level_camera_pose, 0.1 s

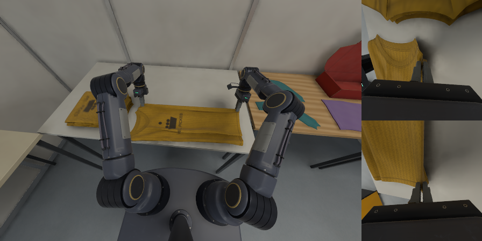R 368 613 499, -3 94 -35, 8 35 93, 4. L -256 615 543, -3 94 -35, 8 35 93, 4. Base. Head 6 56. Camera 671, 0 83 56, 100 0 0
R592653375497594465508535593004 L436654386497594465508535593004 B500500500 E500500

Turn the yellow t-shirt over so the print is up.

R592657379497594466508535593000 L436658390497594465508535593000
